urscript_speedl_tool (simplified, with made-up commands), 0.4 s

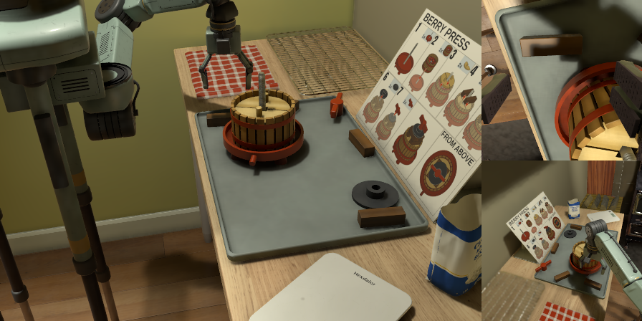R -62 638 1315, 1 100 0, 100 -1 -1, 97. Base. Camera 772, -2 56 83, 100 4 0

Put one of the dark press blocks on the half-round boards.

speedl(in_tool([0.026, -0.029, 0.153, 0.00, 0.00, -0.09]), a=5)
rq_move(24)
set_base([0.000, 0.000, 0.000])
